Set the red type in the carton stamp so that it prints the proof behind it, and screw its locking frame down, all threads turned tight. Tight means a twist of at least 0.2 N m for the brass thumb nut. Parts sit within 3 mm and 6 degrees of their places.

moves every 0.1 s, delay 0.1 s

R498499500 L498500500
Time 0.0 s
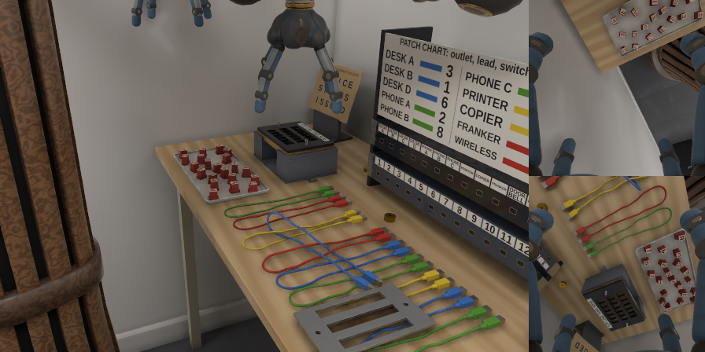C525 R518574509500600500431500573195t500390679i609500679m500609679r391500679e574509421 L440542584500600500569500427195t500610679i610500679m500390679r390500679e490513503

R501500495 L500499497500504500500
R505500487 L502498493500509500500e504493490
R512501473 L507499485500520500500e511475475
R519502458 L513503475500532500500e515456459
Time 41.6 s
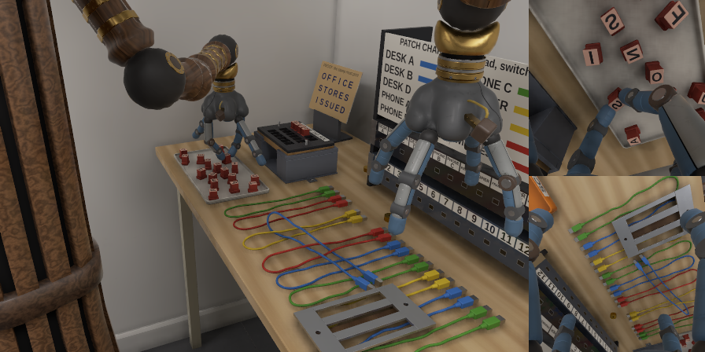C525 R565587411500600500431500573195t500390679i609500679m500609679r391500679e539471321 L473632568500600500428500431014t500518679i645500659m500483680r358500661e450555466

Li496500503
L498498500t500498499i496500503m500503499r498500498
L499491500
L500481500500501500500
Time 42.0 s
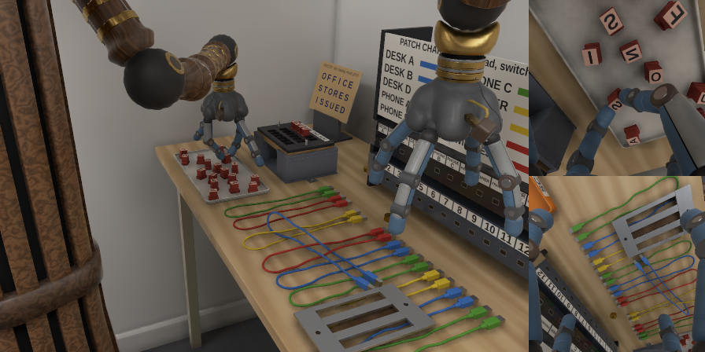C525 R565587411500600500431500573195t500390679i609500679m500609679r391500679e539471321 L473631568500600500428500431015t500517679i639500663m500483679r363500666e450555466

L507468502500502500500
L516458505500504500500
L528458509500508500500e521488513
L539463512499510500500
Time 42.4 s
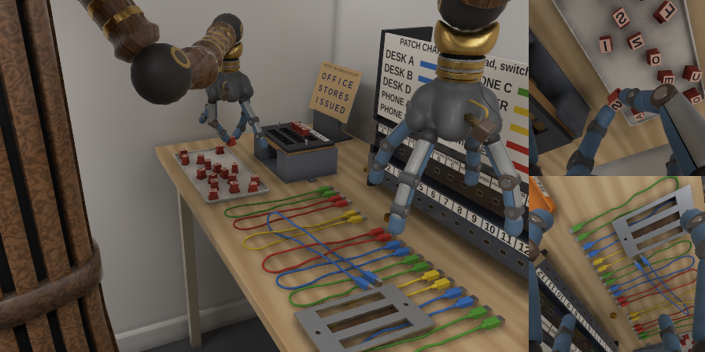C525 R565587411500600500431500573195t500390679i609500679m500609679r391500679e539471321 L478617569500600501424501435015t500517679i638500664m500483679r364500666e453553467

L546470514499511500500
L549475515500512500500
L550480515501512499500e525481522
L548486514501511499500e524480521
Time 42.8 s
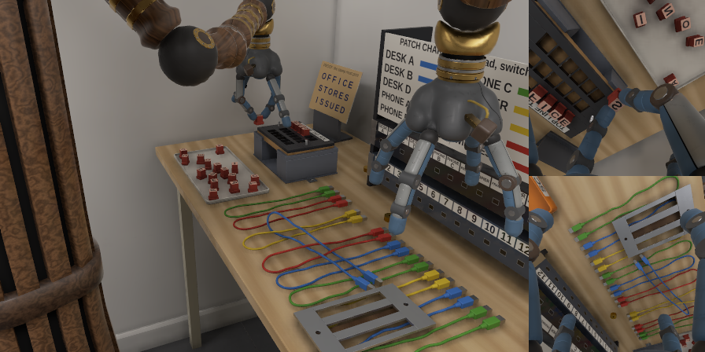C525 R565587411500600500431500573195t500390679i609500679m500609679r391500679e539471321 L499604576499600500414499449015t500517679i638500664m500483679r364500666e464547477

L536500511501509499500
L522513507500506499500
L510516503500503498500
L502513500
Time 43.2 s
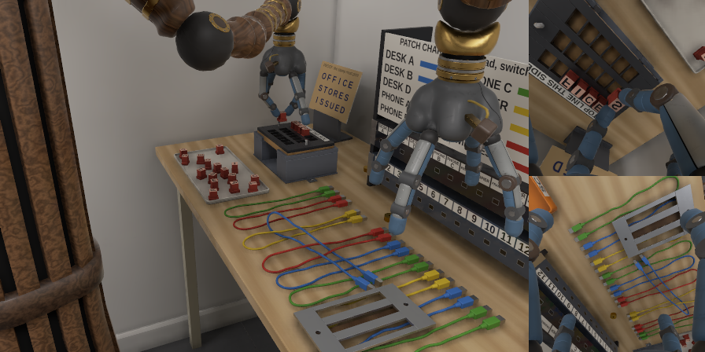C525 R565587411500600500431500573195t500390679i609500679m500609679r391500679e539470321 L513606580499600499409499459015t500517679i638500664m500483679r364500666e470542485

L498507499
hold
hold
hold
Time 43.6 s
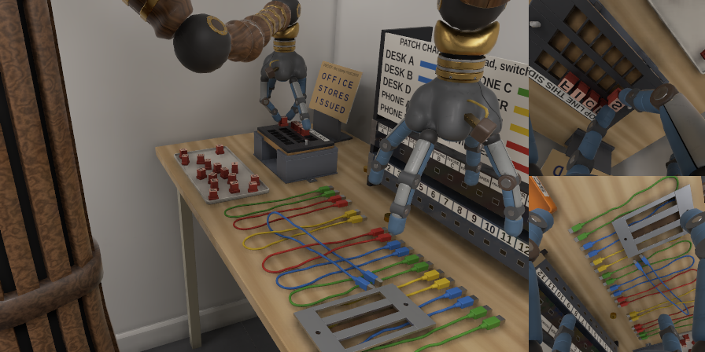C525 R565587411500600500431500573195t500390679i609500679m500609679r391500679e539470321 L513608580500600500409500459015t500517679i638500664m500483679r364500666e469543485

hold
L499502500
L499504500
L498506500
L498506500
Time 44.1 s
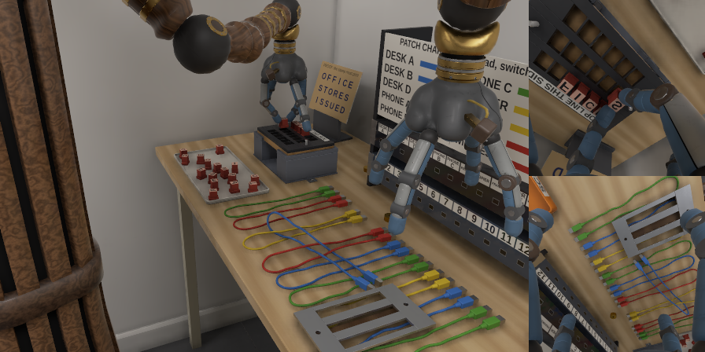C525 R565587411500600500431500573195t500390679i609500679m500609679r391500679e539470321 L513610580500600500409500460015t500517679i638500664m500483679r364500666e469543486

L499505500
L499502500
hold
L499500500
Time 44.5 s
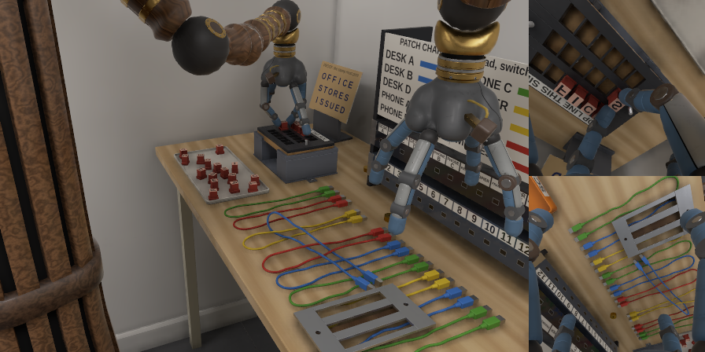C525 R565587411500600500431500573195t500390679i609500679m500609679r391500679e539470321 L513612580500600500409500459015t500517679i638500664m500483679r364500666e468544486

hold
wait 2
L498499500t500499500m500502499r497500498
Lt500499500m500501500r499500500
Lt500501500m500499500
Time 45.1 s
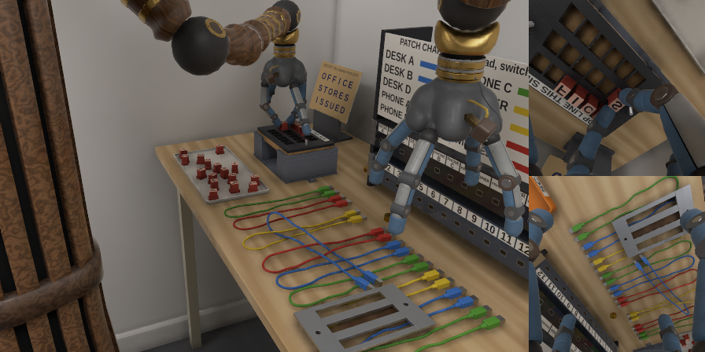C525 R565587411500600500431500573195t500390679i609500679m500609679r391500679e539470321 L513612580500600500409500459015t500518679i638500664m500483679r364500666e468544486

Lt500502500m500498500
Lm500497500
Lt500502500m500497500
Lt500501499
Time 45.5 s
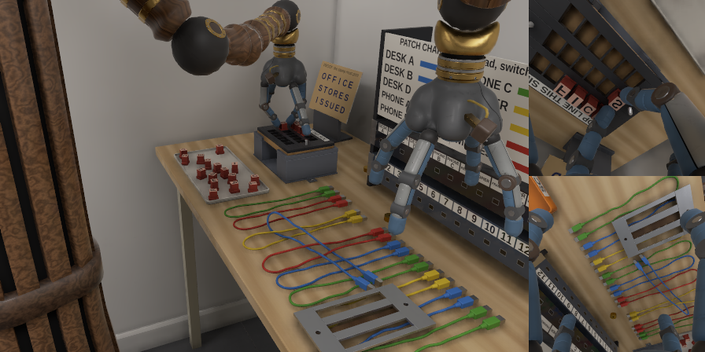C525 R565587411500600500431500573195t500390679i609500679m500609679r391500679e539470321 L513612580500600500409500459018t500520679i638500664m500482679r364500666e468544486

Lm500497500
Lm500497501
L498499499m500497501
L498496499
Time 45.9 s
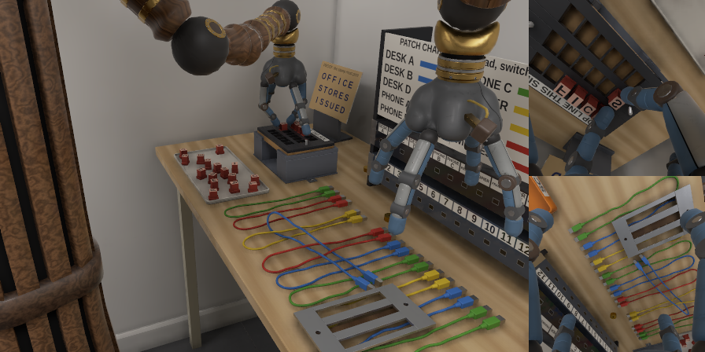C525 R565587411500600500431500573195t500390679i609500679m500609679r391500679e539470321 L513612580500600500409500459020t500521678i638500664m500481678r364500666e468544486

L498489500m500497501
L496483493500496500500i502500499m500499500r497500498e505493492
L490483475500488501500t500500501i505500496r494500495e500494473
L484488458500479501500i506500495m500501500r493500494e493497458
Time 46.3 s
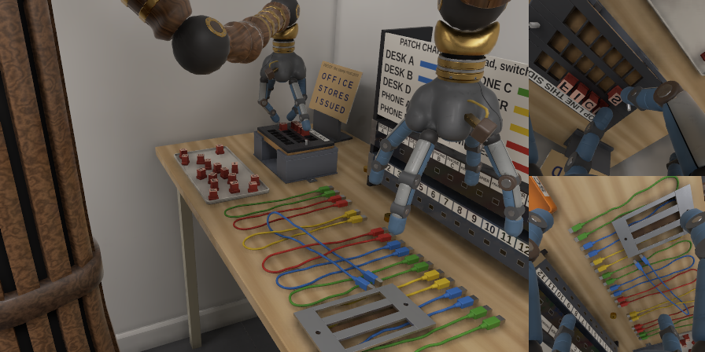C525 R565587411500600500431500573195t500390679i609500679m500609679r391500679e539470321 L513608579501600500410501457023t500521678i638500664m500478679r363500666e469543484

L480496449500471500500i505500496m500501500r493500494e488497449
L479504446500466500500i504500497e486493446
L480509445499464501500e486488446
L480513446499464501500r499500499e485485448
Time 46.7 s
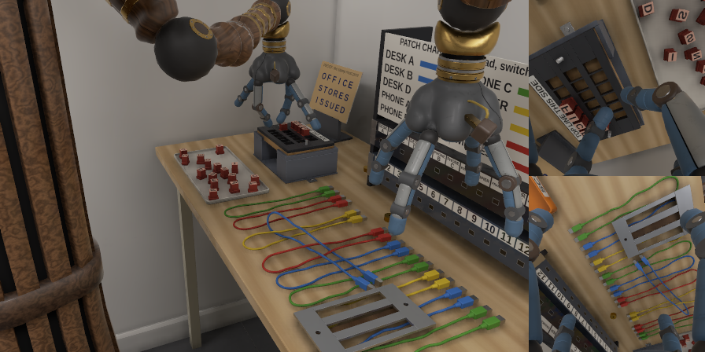C525 R565587411500600500431500573195t500390679i609500679m500609679r391500679e539470321 L505606558501600501434502425022t500521679i645500658m500479679r355500659e464541462

L480516448499465501500e484482449
L480519449499465501500i501500499r499500499e484479453
L481522451499465501500e486477457
L483524458499467501500
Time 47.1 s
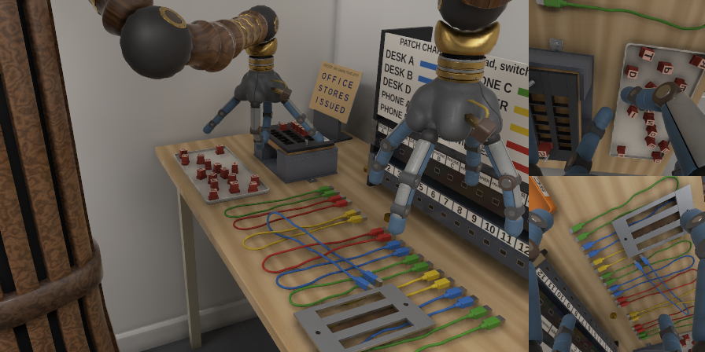C525 R565587411500600500431500573195t500390679i609500679m500609679r391500679e539470321 L497612535501600501482501402022t500521679i645500659m500479679r354500658e456534439

L488526470500474500500
L493525483500482500500i502500498
L496519493
L498511499499498500500
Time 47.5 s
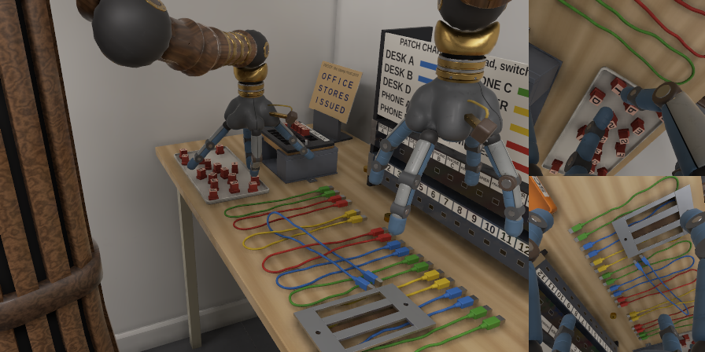C525 R565587411500600500431500573195t500390679i609500679m500609679r391500679e539471321 L492625521500600501524501403022t500521679i644500659m500479679r354500658e452528429

hold
L499500500500500500500
hold
hold
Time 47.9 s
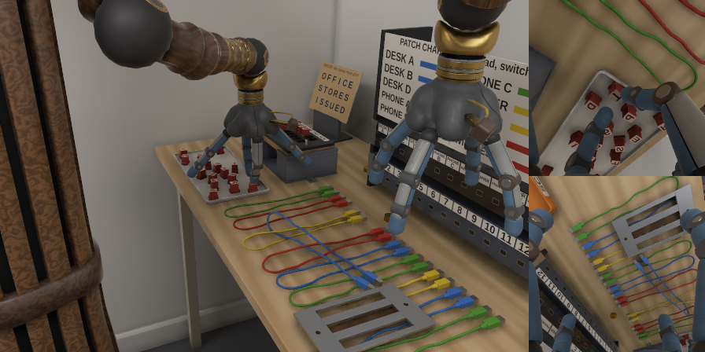C525 R565587411500600500431500573195t500390679i609500679m500609679r391500679e539471321 L492627521500600500525500403022t500521679i644500659m500479679r354500658e452528429

hold
L499507501
L500513501
L500513501
